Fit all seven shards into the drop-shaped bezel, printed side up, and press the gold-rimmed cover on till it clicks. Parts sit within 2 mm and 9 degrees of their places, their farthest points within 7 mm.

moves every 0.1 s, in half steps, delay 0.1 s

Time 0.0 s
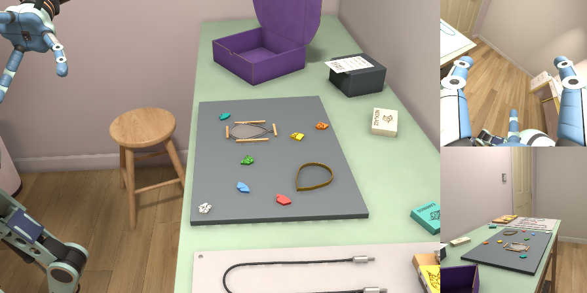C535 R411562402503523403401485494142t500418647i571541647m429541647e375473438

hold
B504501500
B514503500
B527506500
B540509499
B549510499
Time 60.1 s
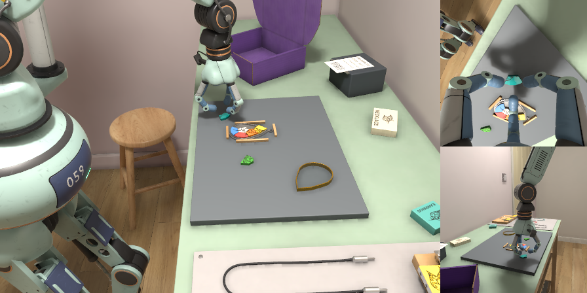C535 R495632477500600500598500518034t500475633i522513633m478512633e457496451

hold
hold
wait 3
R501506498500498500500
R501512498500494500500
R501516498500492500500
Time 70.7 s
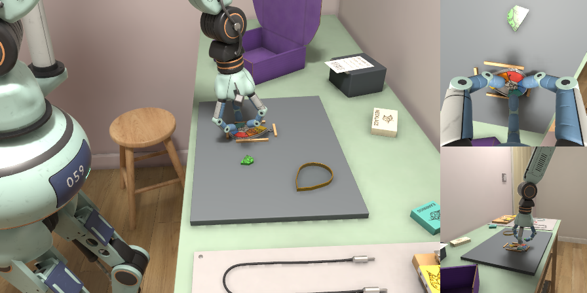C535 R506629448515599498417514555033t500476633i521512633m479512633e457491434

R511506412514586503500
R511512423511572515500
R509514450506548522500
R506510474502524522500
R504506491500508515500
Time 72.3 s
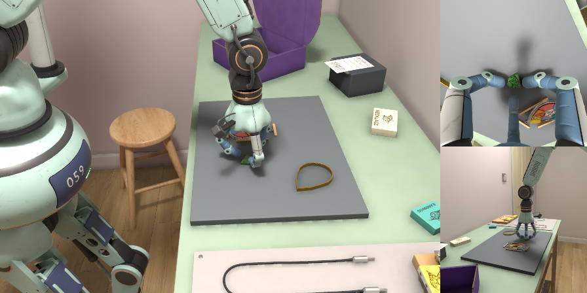C535 R508635428500600500469500595033t500476633i521512633m479512633e465498424

R500516500
R500512500
R500508500
R500504500
hold
Ri501500500
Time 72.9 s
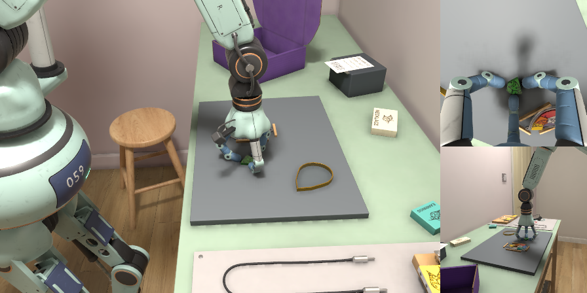C535 R508638428500600500469500595032t500476632i521512632m479512632e466500424

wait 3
R500498500t500505500i497497500m504497500
R500492500
Ri496498500
Rt500503500i496498500m504498500
Rt500503500i496498500m504498500
Rt500503500i496498500m504498500
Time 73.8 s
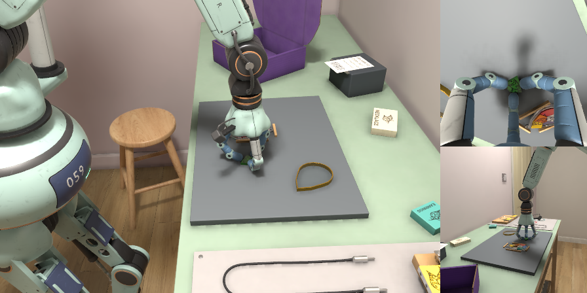C535 R508637428500600500469500595021t500481632i517509632m484509632e466499424

Rt500504500i496498500m504498500
Rt500500499i498499499m502499499
Rt500502497i495497496m505497496
Rt500503497
hold
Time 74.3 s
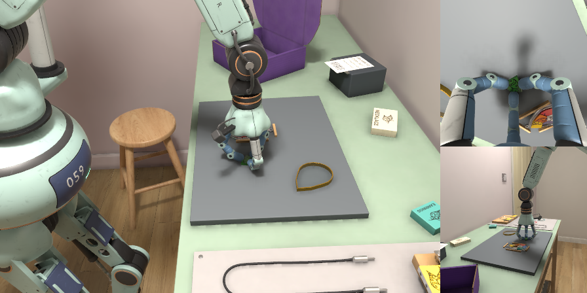C535 R508637428500600500469500595019t500481632i515509632m486508632e466499424

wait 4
R500498500
R500494500
R499488502
R499482502500502500500
R501478509500512496500
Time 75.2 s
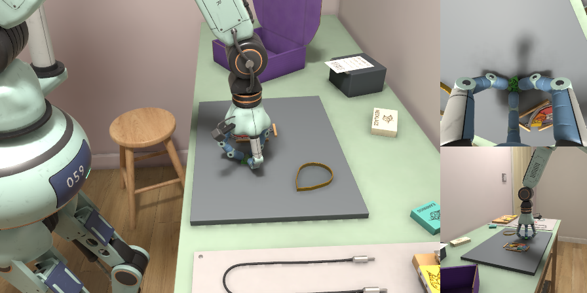C535 R508635428500600500469500595019t500481633i515509632m486508632e464498424

R503476520501528492500
R502480538503548486500
R503484551507564483500i496496497
R504490560513576484500
R506494565517584485500
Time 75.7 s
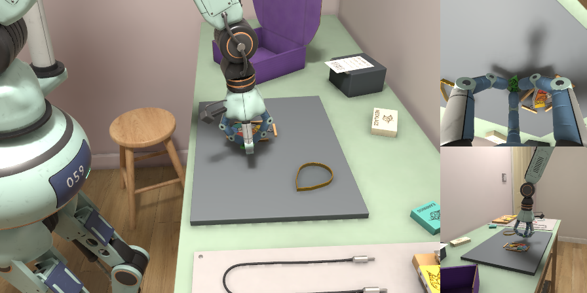C535 R509630437512599501511498599019t500481633i515509632m486508632e459493429

R506498567519586490500m503497498
R506502567520584497500
R507506563517580507500
R507508557514572514500
R506512545508558518500
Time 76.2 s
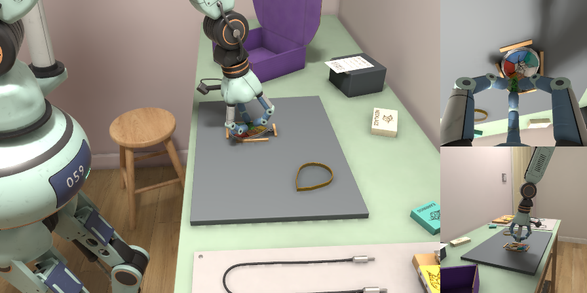C535 R511630455516599504577485562019t500481633i515509632m486508632e460495438

R504518532500540522500
R503518519498524521500
R503512508498512516500
R501506503
R500504500500500504500
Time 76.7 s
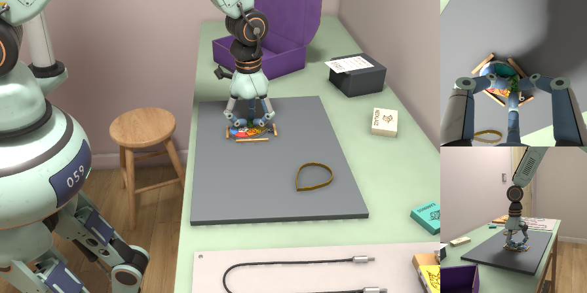C535 R512633461500600501593500537019t500481633i515509632m486508632e465501442

hold
hold
hold
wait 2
R500502500498500499500t500505497i496495496
R500504500
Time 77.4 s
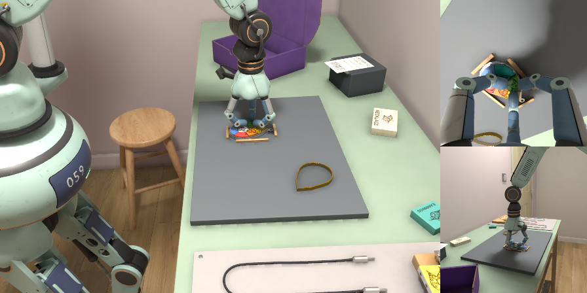C535 R512634461499600501593501537019t500481633i515509632m486508632e465502442

R500504500
R500504500500498500500
R501504498
R500502496
R498500495
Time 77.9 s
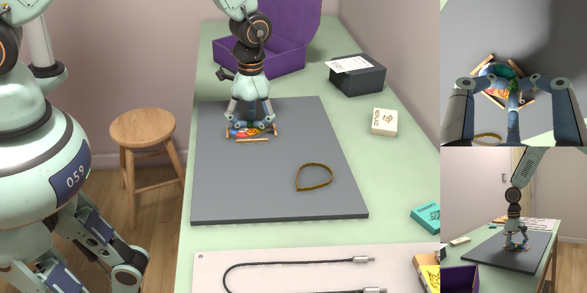C535 R512635461499600500592501538019t500481633i515508632m486508632e465502442

R498500495499500502500
R498502499492500503500
R501502503486500503500
R500502504484500502500
R499502502486500503500
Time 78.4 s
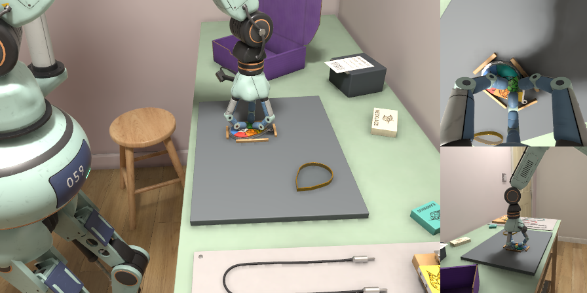C535 R512635460497600493592505538019t500481633i515508632m486508632e466504445

R500500500
hold
hold
hold
Rt500502498i498497498m501499499
Rt500499500i499500500m501500500
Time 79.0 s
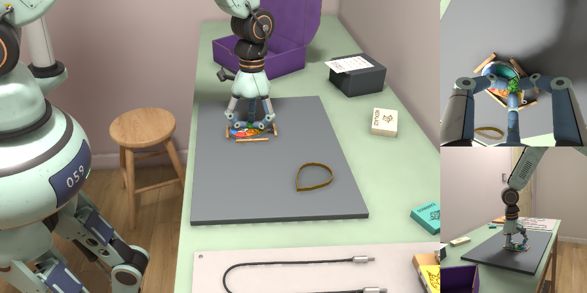C535 R512635460496599488592508538019t500481633i515508632m485507632e466505446

Rt500498500i502501500m498501500
Rt500497500i503502500m497502500
Rm496502500
Rt500499500m497502500
hold
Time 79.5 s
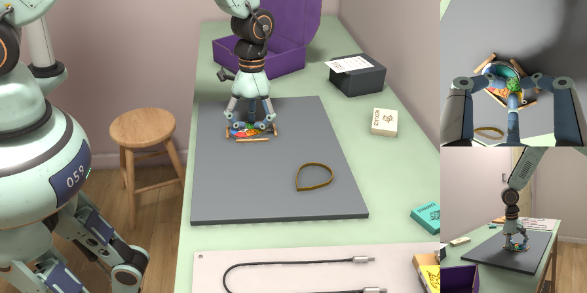C535 R512635460496599488592508538026t500478633i518510632m482510632e466505446

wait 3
R500498500t500491500i509505500m492505500
R500494500
R501486498
R500478496503500499500
R500474489508500497500t500499500
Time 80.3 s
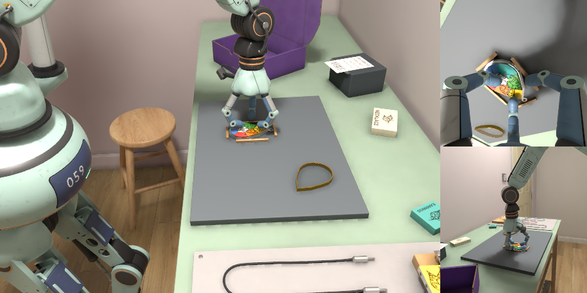C535 R512632460497599489592507538045t500470633i527515632m474515632e465502445

R499474482512500496500
R499476480512500496500
R500478483510500497500
R500486489507500499500
R498494495504500500500
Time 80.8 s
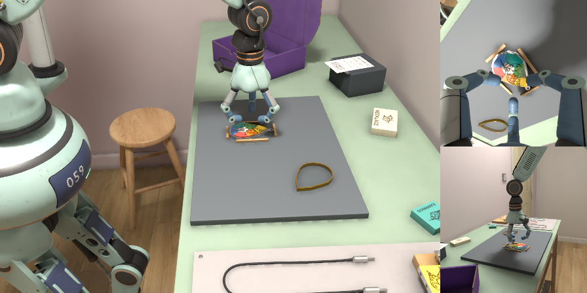C535 R512626456500600499592501538046t500469633i527515632m474515632e461496439

R499498497
hold
hold
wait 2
R501506498501500496500
R503514497502500494500
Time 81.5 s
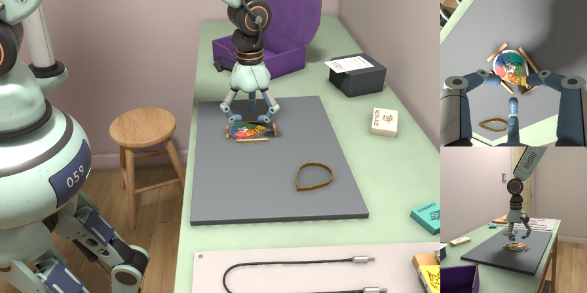C535 R511626456500600500592500538046t500469633i527515632m474515632e461496438

R504522495503500493500
R503528493504500491500
R502526494504500491500
R503520497
R500512500501500498500
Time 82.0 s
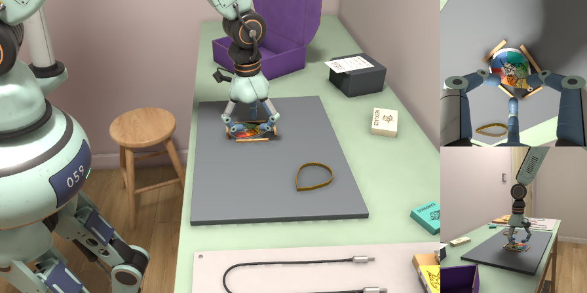C535 R513632454507600503592492538046t500469633i527515632m474515632e463498438

R500506500
hold
hold
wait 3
R500502500
R500506500
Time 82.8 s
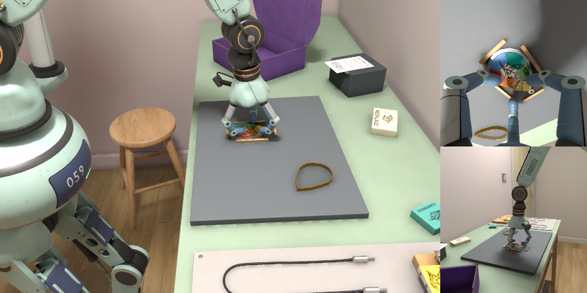C535 R513634454508600503592492538046t500469633i527515632m474515632e464499438

R500506500
R500504500
hold
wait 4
R503502499
hold
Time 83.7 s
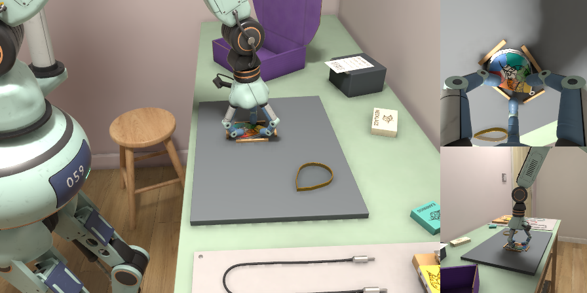C535 R513635454507600503592492538045t500469632i527515632m474515632e464500438

hold
R500500500t500499501
R500498500
R500496500
hold
R500498500
